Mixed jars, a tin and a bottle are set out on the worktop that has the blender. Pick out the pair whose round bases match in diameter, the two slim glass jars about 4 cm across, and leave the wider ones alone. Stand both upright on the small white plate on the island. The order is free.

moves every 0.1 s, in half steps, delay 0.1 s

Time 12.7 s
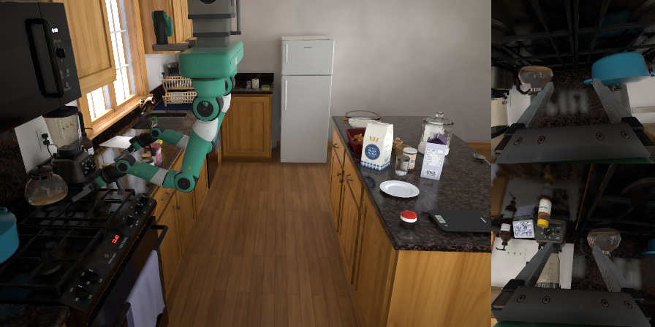C523 R338673678416553507492500400080e449653668 L329673578416554507492500400080e440653569

hold
E508499
E527498
E556496
E588494
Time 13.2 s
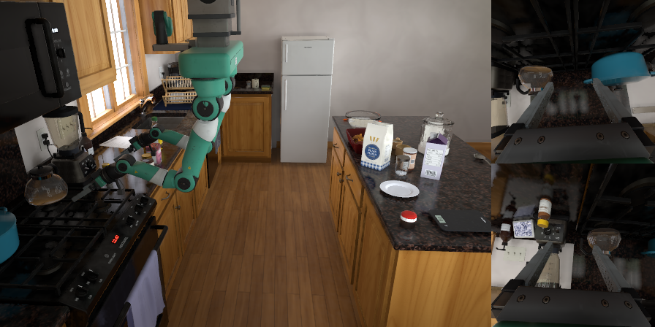C523 R338673678416553507492500400080e449653668 L329673578416554507492500400080e440653569

E617492
E640490
E655489
E661489
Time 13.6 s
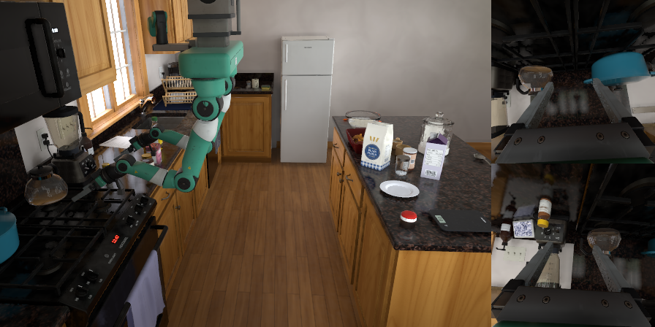C523 R338673678416553507492500400080e449653668 L329673578416554507492500400080e440653569

E657489
E645490
E624491
E596493
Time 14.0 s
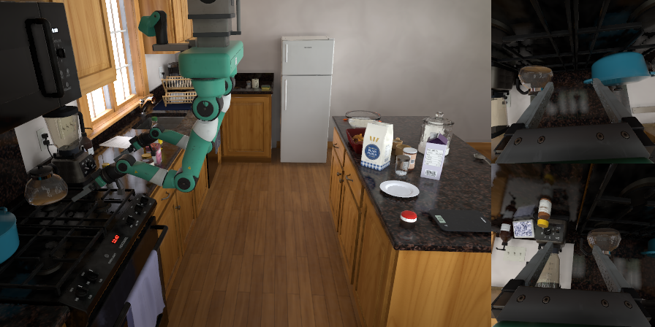C523 R338673678416553507492500400080e449653668 L329673578416554507492500400080e440653569

E563496
hold
hold
hold
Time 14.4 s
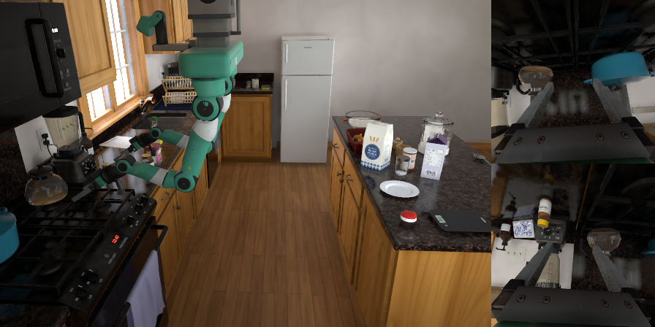C523 R338673678416553507492500400080e449653668 L329673578416554507492500400080e440653569

hold
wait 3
B500497499
B502490497
B504481495
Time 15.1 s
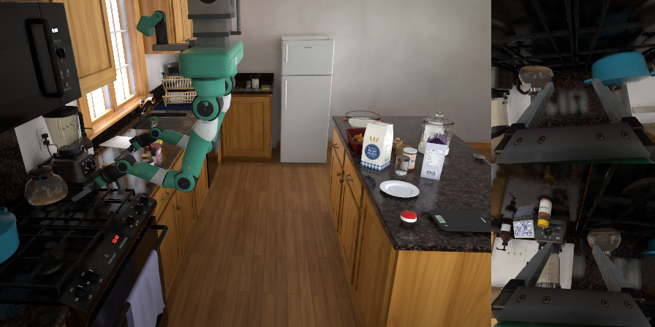C523 R338673680416554507491500400080e449653670 L329673580416554507491500400080e440653571

B505471492
B507461490
B508453488
B509446486
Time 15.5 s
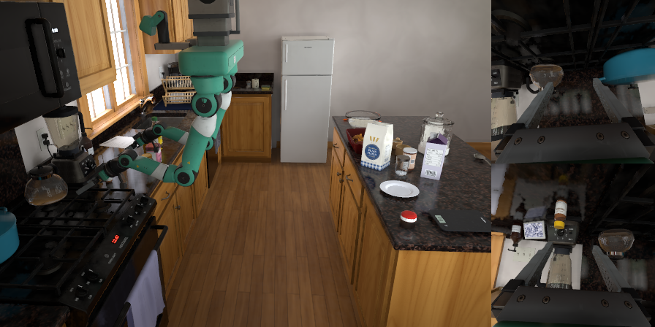C523 R338673699416553510488500401080e449653686 L327673600416554510488500401080e437653587

B510440484
B511436482
B511433482
B511432482
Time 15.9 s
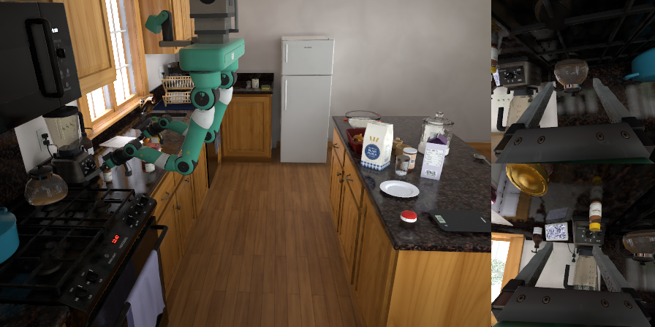C523 R341673733417553514483500401080e451653715 L324673635417554514483500401080e434653616

B511431482
B511433482
B511436482
B510440483
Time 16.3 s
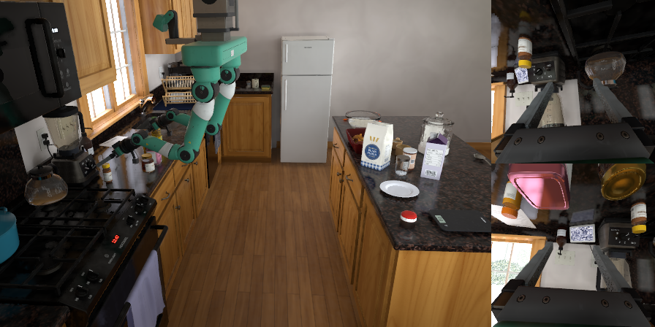C523 R345673769418553519478500402080e454653745 L323673672418554518478500402080e432653647

B509446485
B508453488
B507461490
B506469492
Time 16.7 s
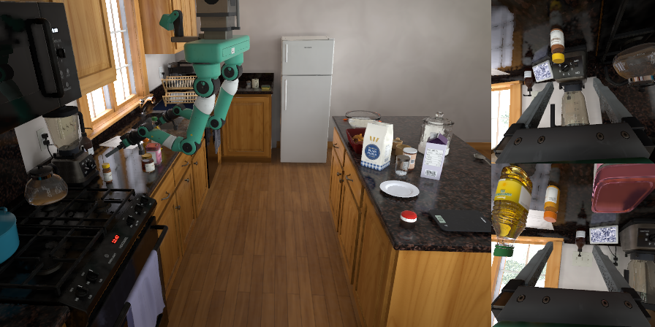C523 R350673795418553522474500403080e457653766 L324673699418554522474500403080e432653670

B504479494
B502489497
hold
hold
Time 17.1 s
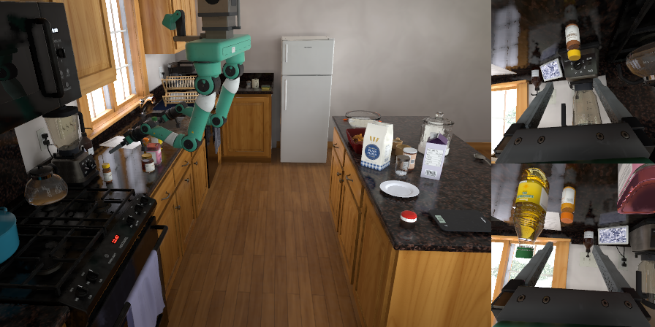C523 R351673802419554523473500404080e458653773 L324673706419554523473500404080e432653676

hold
hold
hold
R497502505501506502480 L494502502
R494504510501510502500 L486504502
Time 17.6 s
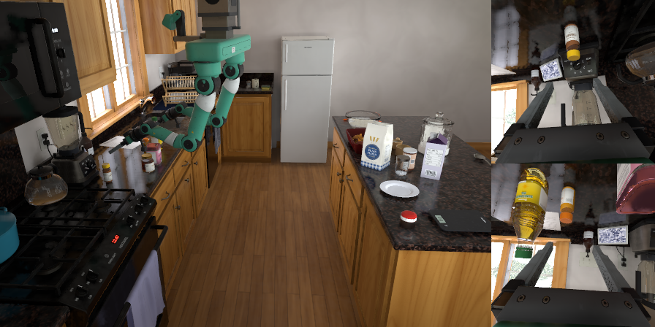C523 R351673802419553523473500404080e458653772 L324673706419554523473500404080e431653676

R488506518501518502500 L478508504501498502500
R486506523500522500500 L474508503
R487506522500524500500 L480506503
R490506517500520500500
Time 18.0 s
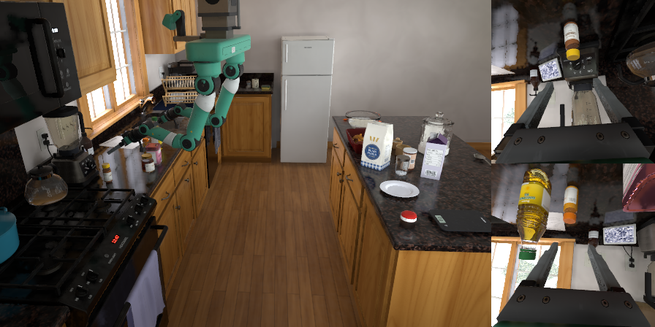C523 R349674805421553531464500407060e456653772 L321674707418553522474500403080e429652677

R494504510500514500500 L496502501
hold
R499500502
hold
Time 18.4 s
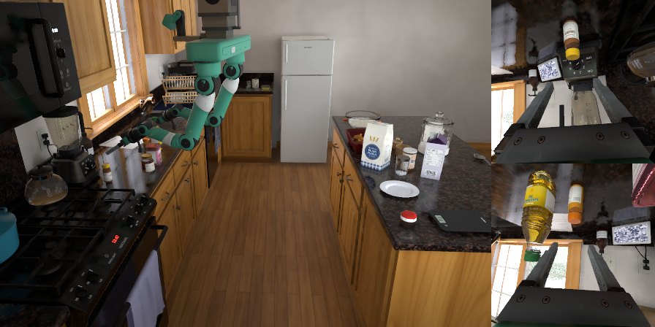C523 R348674807423553537457500410060e454652771 L320674707418553522474500403080e428652677

hold
R500504500 L500504500
R500516500e500516500 L500516500e500516500
R500534500e500534500 L500534500e500534500
R500554500e500550500 L500552500e500550500
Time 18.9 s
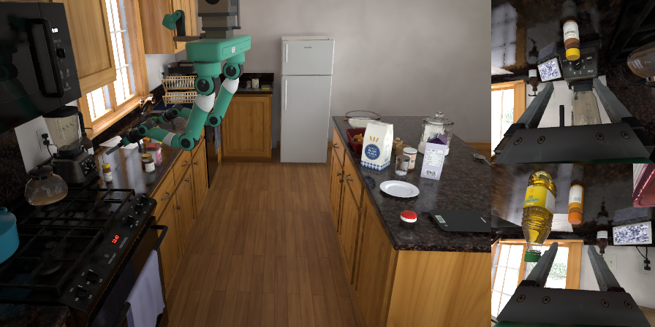C523 R348676807424553537456500410060e454654772 L320676707418553522474500403080e428654677

R500564500e502556499 L500564500e502556499
R500564500e502556499 L500564500e502556499
R500560500e502554499 L500560500e502554499
R500554500e500552500 L500554500e500552500
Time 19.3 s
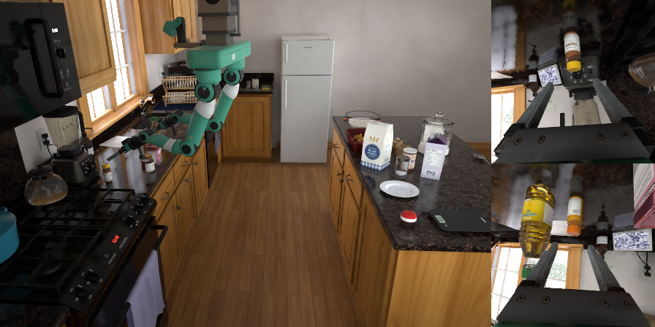C523 R348686807424553537456500410060e454663771 L320686707418553522474500403080e429663677

R500548500e500552500 L500550500e500552500
R500538500e498552501 L500538500e498552501
L500522500
hold
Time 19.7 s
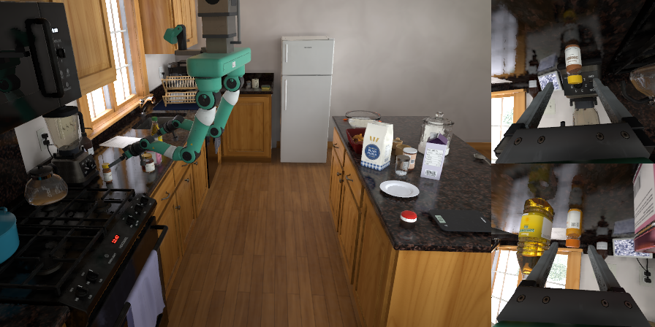C523 R348694807424553537456500410060e454671772 L320694707418553522474500403080e428672677

hold
hold
R498504501 L498504499
R486514508 L484514502
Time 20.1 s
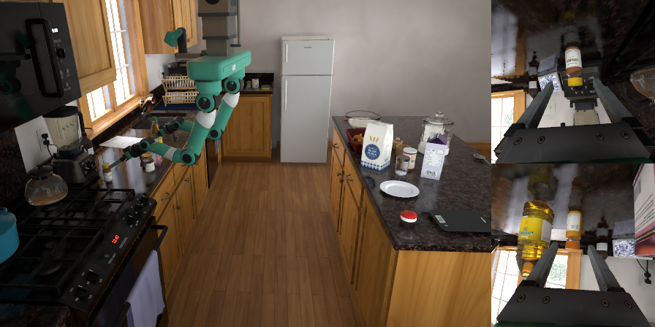C523 R348694807424553537456500410060e454672772 L320694707418553522474500403080e428672677

R469528517 L466526505
R453540525 L449540510
R442548529 L439548513
R442550529 L440550515
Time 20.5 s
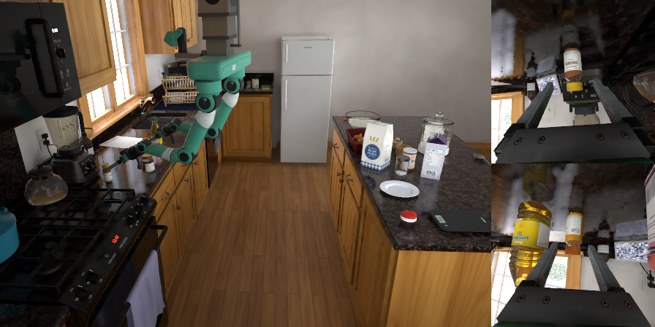C523 R342700810424553537456500410060e448669773 L313700708418553522474500403080e422669679

R445546528 L444546514
R454540523 L452538513
R460534519 L460532511
R469526515 L467526509
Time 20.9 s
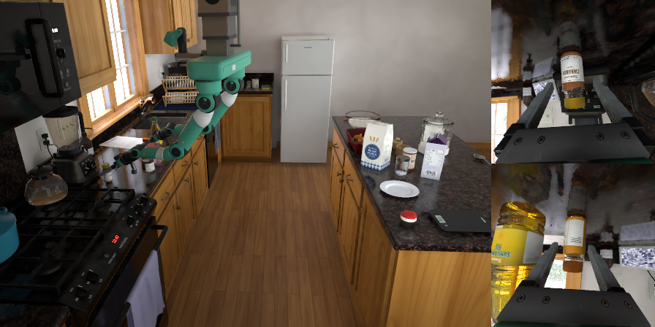C523 R333707814424553537456500410060e438663777 L304707710418553522474500403080e413663681

R476520511 L475520507
hold
L494506502
hold
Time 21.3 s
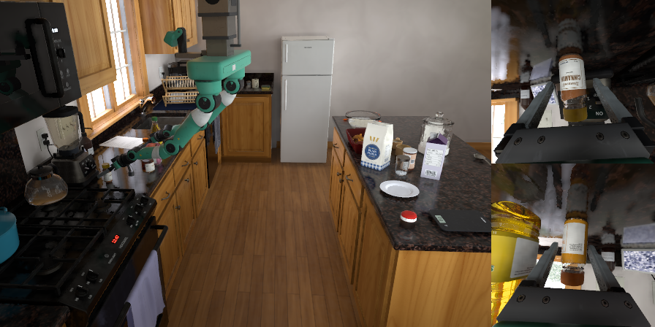C523 R330710816424553537456500410060e434659778 L301709711418553522474500403080e408660682

R500500500500500500460 L500502500499500498460
R498500501500500500460 L500500500500500500460
R499502502500500500460 L498502501500500500460
R499502502499500498460 L500502500500500500460
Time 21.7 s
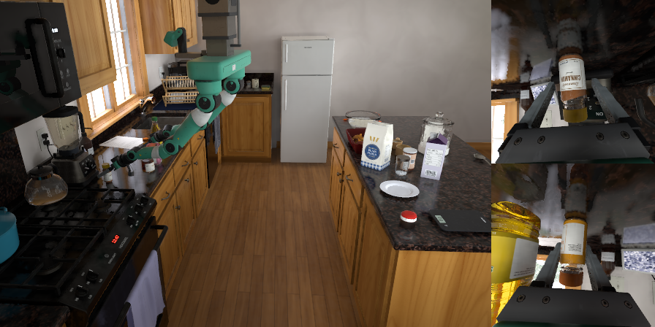C523 R330710816424553537456500410042e434658778 L301709711418553522474500403060e408659682

R501502502500500500490 L500500500500500500460
R500502500500500500490 L500500500500500500460
R500502500500500500490 L500500500500500500490
L500500500500500500490
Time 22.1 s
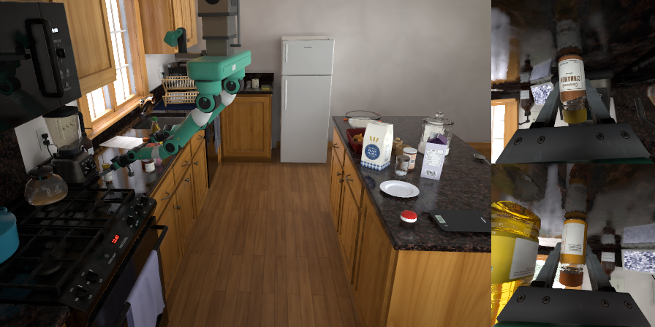C523 R330710816424553537456500410042e433658778 L301710711418553522474500403042e408659682

L500500500500500500490
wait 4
R500488500 L498486501
R500472500 L499470502500498500500
R502448499501500502500 L501450502
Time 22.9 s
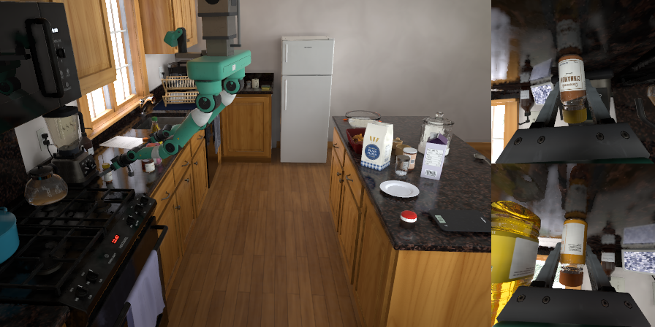C523 R330709816424553537456500410042e434659778 L301709711418553522474500403042e408660682

R505434496501498502500 L506438500
R521428486500494500500 L523430494500500500500
R538428473500490500500 L545430490
R557448459500484500500 L565446486500502500500
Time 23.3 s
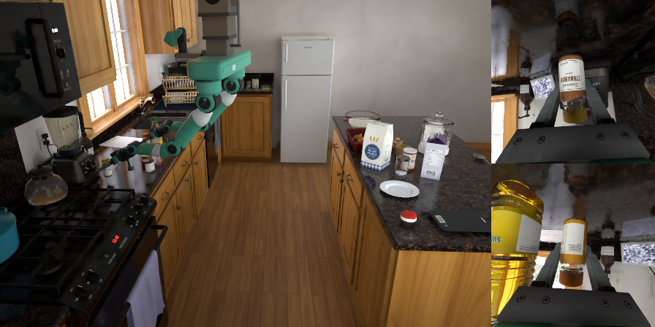C523 R332699815423553536458500409042e439663777 L303699711418553521475500403042e413663681

R568468452500482500500 L576466483
R568486452500480500500 L576484483
R561496458500482500500 L569494485
R551500465500486500500 L555498489
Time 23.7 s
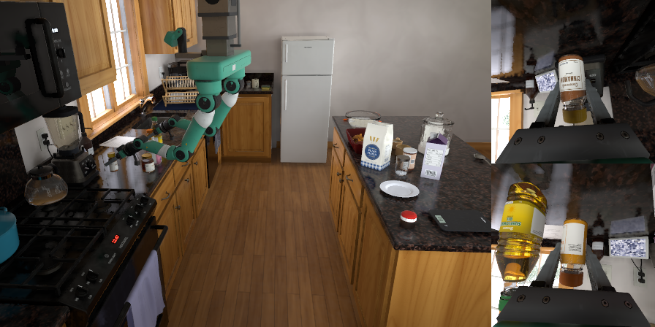C523 R342693807420554528467500406042e451670774 L315693708418554522474500403042e424670678

R538500473501490502500 L543500490
R524500483 L527500493
L513500496
R503500497500498500500
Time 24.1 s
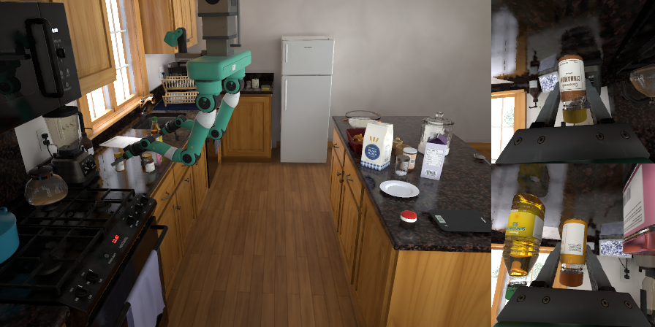C523 R349693803418553523472500404042e457673773 L322693707418553522474500403042e429672677

hold
hold
hold
R500494500 L498496501
R500482500e500484500 L498482501e500484500
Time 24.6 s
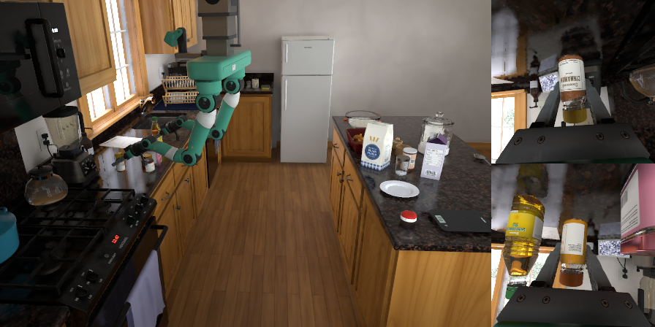C523 R349693803418553523473500404042e457673773 L322693707418553522474500403042e429673677

R498464501e500466500 L500464500e500466500
R498446501e498450501 L500446500e500450500
R498436501e498444501 L500436500e498444501
R500434500e498444501 L500434500e498444501
